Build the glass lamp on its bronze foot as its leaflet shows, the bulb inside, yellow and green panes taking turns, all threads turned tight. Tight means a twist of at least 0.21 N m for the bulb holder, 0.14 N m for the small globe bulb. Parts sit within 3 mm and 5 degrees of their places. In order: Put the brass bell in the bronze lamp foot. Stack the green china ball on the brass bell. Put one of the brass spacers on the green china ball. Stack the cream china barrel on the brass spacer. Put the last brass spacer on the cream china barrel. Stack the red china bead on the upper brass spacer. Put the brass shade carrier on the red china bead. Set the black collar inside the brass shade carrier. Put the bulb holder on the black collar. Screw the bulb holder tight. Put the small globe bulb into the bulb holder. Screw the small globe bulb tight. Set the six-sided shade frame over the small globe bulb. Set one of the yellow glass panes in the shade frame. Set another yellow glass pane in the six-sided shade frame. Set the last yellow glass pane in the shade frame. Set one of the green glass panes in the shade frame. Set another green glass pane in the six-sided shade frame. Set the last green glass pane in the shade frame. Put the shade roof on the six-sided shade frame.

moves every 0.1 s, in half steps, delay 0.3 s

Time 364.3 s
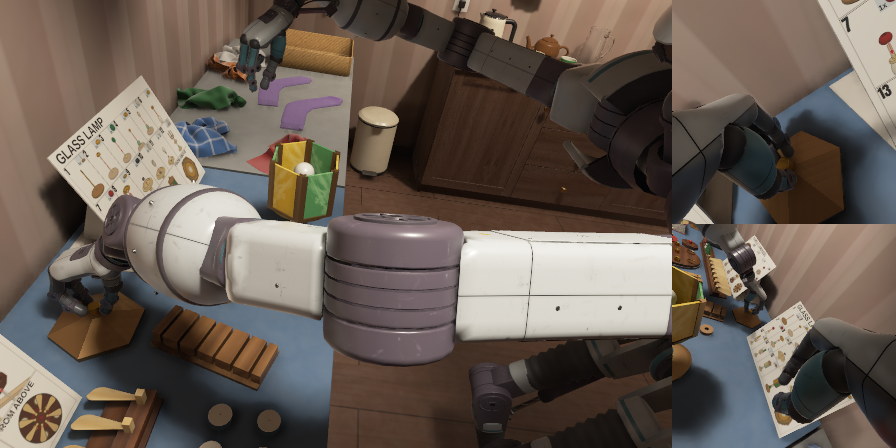C537 R466606511494600494431491429003t521541653i524575655m509554593e593579554 L411670390498600500600502495016t521460654i533423655m509423654e519570321

Lt501491499i500501499m500503499
Lt501492499
Lt501495499m500502500
Lt501495499i499502499m500503499
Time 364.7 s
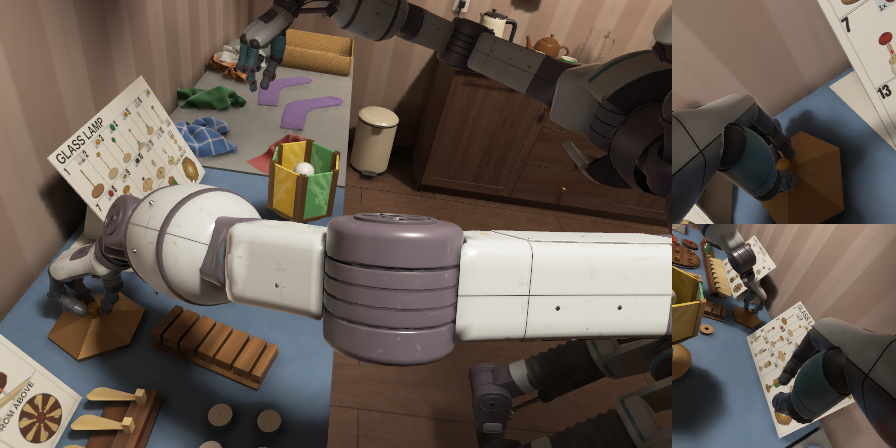C537 R466606511494600494431491429003t521541653i524575655m509554593e593579554 L411670390498600500600502495014t521459653i534426655m509423654e519570321

Lt501494498i499503499
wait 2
L500486500
L500470500
L507444504
L519422509e505446482
L529400514500502500500t500493498m500504498e511428474
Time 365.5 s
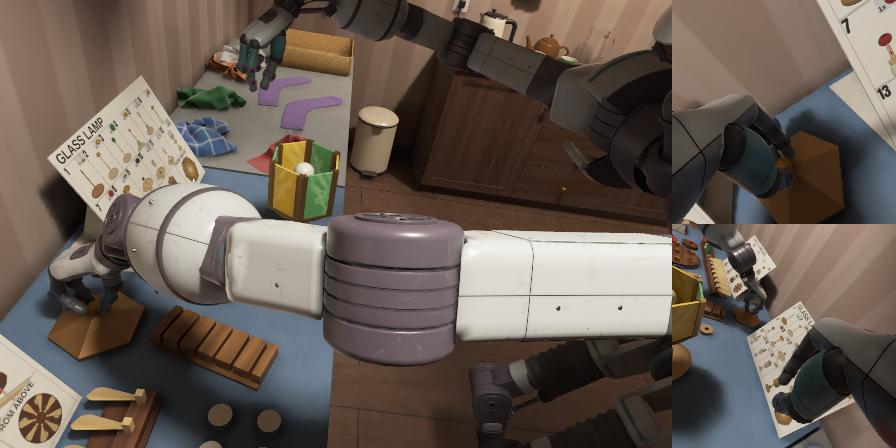C537 R466606511494600494431491429003t521541653i524575655m509554593e593579554 L411669390498600500600502495013t522458653i533425654m509423654e519569321

L534390517i499504499e513422475
L538390516t501492498e513426475
L537388518e515430481
L537386518e518430482
